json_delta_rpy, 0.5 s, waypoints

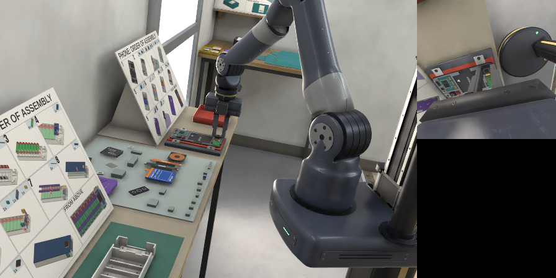R 242 -403 36, 1 0 -100, -94 35 -1, 19. Base. Camera 589 927 584, -21 -90 -39, -98 17 14

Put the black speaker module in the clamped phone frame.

{"arm": {"position": {"x": -0.5, "y": 0.0, "z": -6.3}, "grip": 0.13}}
